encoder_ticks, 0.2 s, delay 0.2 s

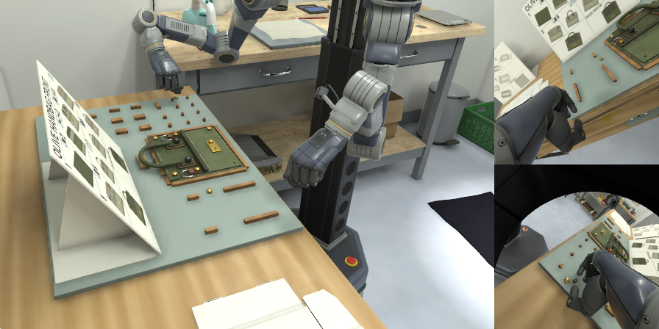R joints 95 41 -65 94 81 -115 -90, 305 -371 34, 0 3 -100, 9 100 3, 12, tips 18 28 106, 17 66 108, 6 44 74, -10 40 66, -21 39 60. L joints 34 14 -10 120 24 -102 -26, 417 271 70, -1 1 -100, -97 26 1, 6, tips 18 -31 107, 18 -62 108, 7 -44 74, -9 -40 66, -21 -39 60. Torso joints 553. Base. Camera 1077 736 640, -60 -58 -55, -72 70 4
3127,2519,1312,3116,2971,735,1025,12,18,28,106,17,66,108,6,44,74,-10,40,66,-21,39,60,2431,2204,1929,3415,2325,888,1752,6,18,-31,107,18,-62,108,7,-44,74,-9,-40,66,-21,-39,60,553,0,0,2048

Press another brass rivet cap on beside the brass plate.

3169,2525,1253,3120,2979,768,1009,13,18,28,106,18,67,108,6,44,73,-10,40,66,-22,39,60,2431,2205,1929,3415,2325,887,1753,7,18,-31,107,18,-61,108,6,-44,73,-9,-40,65,-21,-39,59,553,0,0,2048
